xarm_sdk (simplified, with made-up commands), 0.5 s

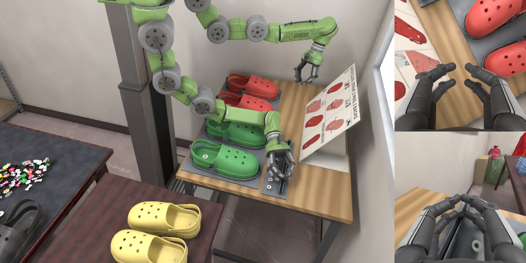R 574 -246 47, 40 -86 -31, -91 -42 0, 0, tips 18 -6 147, 18 8 148, -18 15 147, -18 -13 147. L 572 290 150, -21 -28 -94, -88 46 6, 16, tips 18 16 147, 18 -16 146, -18 -16 147, -18 16 147. Base. Camera 534 -1012 898, -28 70 -66, 94 34 -3
right.set_servo_cartesian([573.9, -246.1, 46.8, -179.2, -71.8, -66.0])
right.set_gripper_position(0)
right.move_thumb(18.4, -5.6, 147.4)
right.move_index(18.4, 8.1, 147.5)
right.move_middle(-18.4, 14.7, 146.8)
right.move_ring(-18.4, -12.6, 147.1)
left.set_servo_cartesian([571.9, 289.8, 150.4, 176.4, -20.2, -116.4])
left.set_gripper_position(105)
left.move_thumb(18.4, 15.7, 146.8)
left.move_index(18.4, -15.8, 146.4)
left.move_middle(-18.4, -16.2, 146.6)
left.move_ring(-18.4, 16.4, 146.7)
base.move(0.0, 0.0, 0.0)

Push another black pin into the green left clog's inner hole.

right.set_servo_cartesian([574.1, -246.2, 47.1, -179.2, -71.8, -66.1])
right.move_thumb(18.4, -3.7, 145.3)
right.move_index(18.4, 3.6, 144.6)
right.move_middle(-18.4, 7.5, 144.7)
right.move_ring(-18.4, -5.4, 145.0)
left.set_servo_cartesian([571.6, 289.5, 150.6, 176.3, -20.2, -116.4])
left.set_gripper_position(104)
left.move_index(18.4, -16.4, 146.9)
left.move_middle(-18.4, -16.1, 146.7)
left.move_ring(-18.4, 16.3, 146.7)
base.move(-0.1, 0.0, 0.0)
